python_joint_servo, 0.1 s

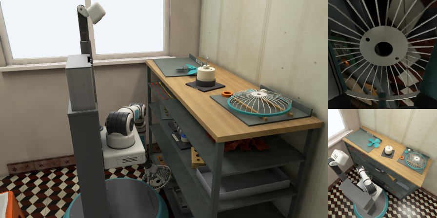R joints -66 97 75 -103 23 54, 348 407 69, 43 3 -90, -36 92 -14, 158, tips 0 -114 131, 104 -34 135, 69 92 132, -66 91 134, -104 -34 136. Torso joints 307. Base. Camera -49 -1188 1359, 25 88 -40, 96 -27 0
arm.servo_j([-1.144, 1.692, 1.317, -1.801, 0.396, 0.946])
arm.gripper.move(0.158)
arm.move_thumb(0.000, -0.114, 0.131)
arm.move_index(0.104, -0.034, 0.135)
arm.move_middle(0.069, 0.092, 0.132)
arm.move_ring(-0.066, 0.091, 0.134)
arm.move_little(-0.104, -0.034, 0.136)
torso.move(0.307)
base.move(0.000, 0.000, 0.000)

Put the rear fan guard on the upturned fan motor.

arm.servo_j([-1.155, 1.708, 1.310, -1.852, 0.433, 1.008])
arm.move_thumb(0.000, -0.121, 0.126)
arm.move_middle(0.072, 0.097, 0.126)
arm.move_ring(-0.071, 0.097, 0.127)
